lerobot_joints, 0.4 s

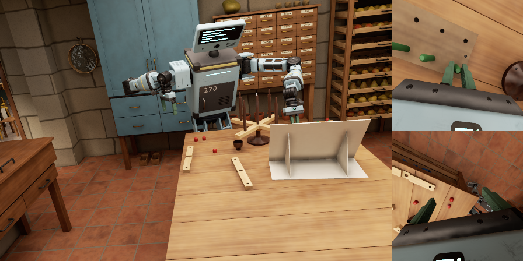R joints 12 88 26 135 99 -102 -65, 313 -394 1027, 0 0 -100, -94 -34 0, 110. L joints 115 53 -113 97 -109 50 -137, 584 313 861, 39 -7 -92, -17 -99 0, 18. Torso joints 438. Base. Camera 2060 -695 1567, -90 23 -36, 29 95 -11
{"right_j1.pos": 12.0, "right_j2.pos": 87.6, "right_j3.pos": 25.9, "right_j4.pos": 134.8, "right_j5.pos": 98.8, "right_j6.pos": -102.1, "right_j7.pos": -65.0, "right_grip.pos": 100, "left_j1.pos": 114.7, "left_j2.pos": 53.4, "left_j3.pos": -113.1, "left_j4.pos": 97.0, "left_j5.pos": -108.6, "left_j6.pos": 49.7, "left_j7.pos": -137.1, "left_grip.pos": 16, "t1.pos": 437.5, "forward.pos": 0.0, "left.pos": 0.0, "turn_left.pos": 0.0}

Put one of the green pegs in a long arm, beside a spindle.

{"right_j1.pos": 12.0, "right_j2.pos": 87.4, "right_j3.pos": 25.9, "right_j4.pos": 134.9, "right_j5.pos": 98.8, "right_j6.pos": -102.2, "right_j7.pos": -65.0, "right_grip.pos": 100, "left_j1.pos": 115.7, "left_j2.pos": 53.8, "left_j3.pos": -112.7, "left_j4.pos": 97.6, "left_j5.pos": -107.9, "left_j6.pos": 50.7, "left_j7.pos": -137.5, "left_grip.pos": 0, "t1.pos": 437.6, "forward.pos": 0.0, "left.pos": -0.1, "turn_left.pos": 0.0}
